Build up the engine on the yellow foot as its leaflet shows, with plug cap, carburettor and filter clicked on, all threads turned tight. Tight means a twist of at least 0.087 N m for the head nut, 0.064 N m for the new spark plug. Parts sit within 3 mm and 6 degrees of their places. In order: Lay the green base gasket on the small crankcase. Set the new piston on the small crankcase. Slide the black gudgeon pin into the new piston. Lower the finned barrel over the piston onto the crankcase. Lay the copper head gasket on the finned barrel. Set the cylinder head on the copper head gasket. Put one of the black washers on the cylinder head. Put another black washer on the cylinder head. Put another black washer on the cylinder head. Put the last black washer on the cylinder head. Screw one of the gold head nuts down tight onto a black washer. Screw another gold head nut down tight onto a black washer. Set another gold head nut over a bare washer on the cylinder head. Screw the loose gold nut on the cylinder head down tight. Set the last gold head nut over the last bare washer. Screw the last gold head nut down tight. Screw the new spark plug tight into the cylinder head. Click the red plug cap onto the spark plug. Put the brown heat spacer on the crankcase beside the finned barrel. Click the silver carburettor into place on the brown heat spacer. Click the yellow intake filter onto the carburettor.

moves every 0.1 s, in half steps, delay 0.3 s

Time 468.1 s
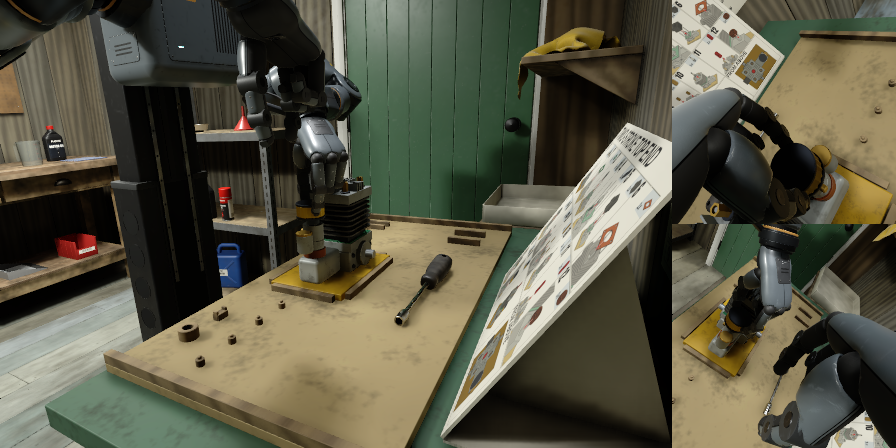C515 R481503367500600500551500586026t517517624i526575625m506544575r487540566e393471379 L486534414490599506451490587024t517482623i526428625m506455563r486457556e501491521

hold
L502496501
hold
L500498500t506461487i497536485
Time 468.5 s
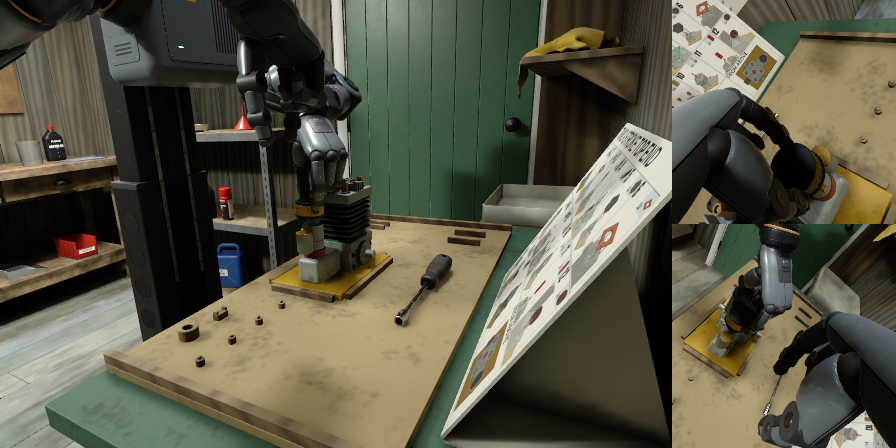C515 R481503367500600500551500586026t517517624i526575625m506544575r487540566e393471379 L486533414490599506451490587024t517482623i526428625m506455563r486457556e502491521

hold
hold
L500500500503500499500
L502502501507500499500
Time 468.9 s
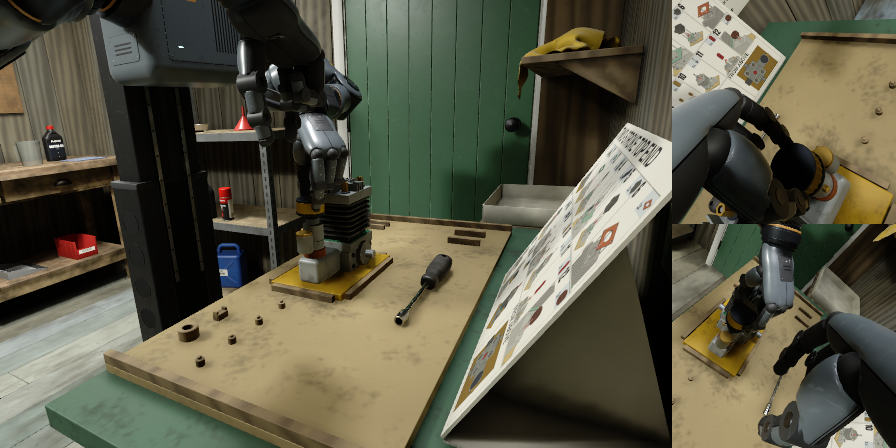C515 R481503367500600500551500586026t517517624i526575625m506544575r487540566e393471379 L487532414490599506451490587024t517482623i526428625m506455563r486457556e502491521

L502506501507500499500
L502510501
L500510500
L500510500
